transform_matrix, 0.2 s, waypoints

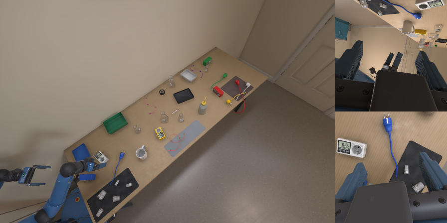R 630 -254 285, 34 0 -94, 26 -96 10, 94. L 379 19 278, 47 -71 -53, 83 55 0, 94. Base. Camera 786 -820 1257, 38 31 -87, 51 -86 -9
right matrix: 0.902 0.262 0.342 0.630 0.279 -0.960 0.000 -0.254 0.329 0.096 -0.940 0.285; gripper: 0.094
left matrix: -0.295 0.834 0.466 0.379 0.441 0.551 -0.708 0.019 -0.847 -0.003 -0.531 0.278; gripper: 0.094
base: 0.000 0.000 0.000

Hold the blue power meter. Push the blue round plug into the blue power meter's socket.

right matrix: 0.902 0.262 0.343 0.631 0.279 -0.960 -0.001 -0.254 0.329 0.097 -0.939 0.259
left matrix: -0.295 0.834 0.466 0.379 0.441 0.551 -0.708 0.019 -0.848 -0.003 -0.530 0.252
